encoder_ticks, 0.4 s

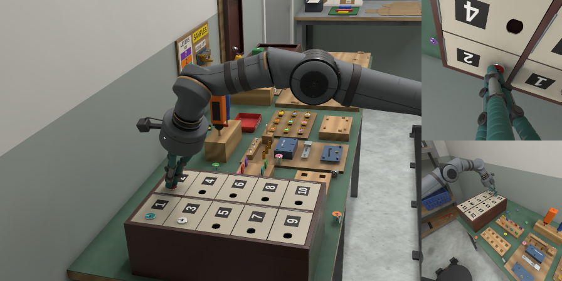R joints -40 33 68 36 -37 68 120, 793 102 154, 37 -22 -90, -75 50 -43, 3. Torso joints 788. Base. Camera 315 1107 755, 31 -85 -41, -95 -32 -6
1589,2422,2820,2452,1625,2820,3410,3,788,0,0,2048

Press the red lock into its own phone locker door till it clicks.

1614,2393,2828,2442,1625,2840,3402,7,787,0,0,2048
